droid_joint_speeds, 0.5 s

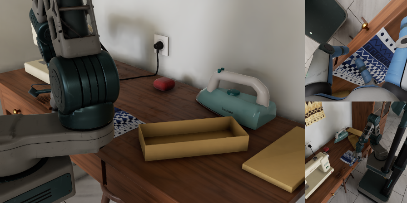R joints 34 -112 12 140 11 26 73, 311 153 16, 18 0 -98, 98 0 18, 27, tips 0 -37 158, 124 0 138, 0 9 157, -124 0 138. Torso joints 507. Camera -127 -642 488, 62 67 -40, 73 -68 -1

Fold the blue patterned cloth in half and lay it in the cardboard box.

[-0.04, -0.73, 0.18, 0.09, 0.51, -0.09, 0.61, 0.83, 0.000, 0.000, 0.000, 0.000, 0.000, 0.000, 0.000, 0.000, 0.000, 0.000, 0.000, 0.000, -0.001]
